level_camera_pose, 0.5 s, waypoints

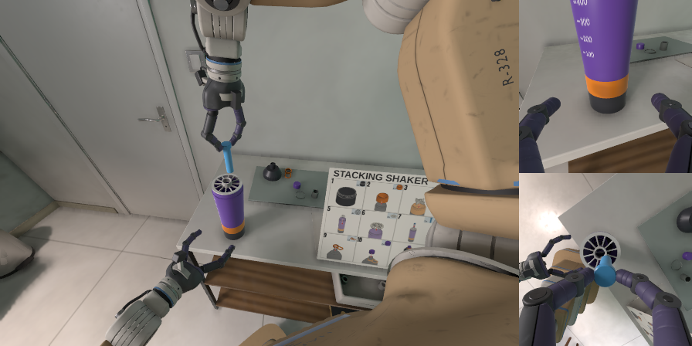R -80 208 371, -12 99 12, 70 0 72, 21, tips 0 -20 146, 0 18 146. L -138 490 276, 40 24 88, 91 0 -42, 103, tips 0 60 147, 0 -60 147. Base. Head -33 39. Camera 576, 0 63 78, 100 0 0
R480552343488599512570500572021t500500500i500500500 L466622319540524588591500458103t500500500i500500500 B500500500 E500500

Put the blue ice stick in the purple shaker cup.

R477557341487599511567500574007t500505498i500491497 L466622319540524589591500459104 B500499500
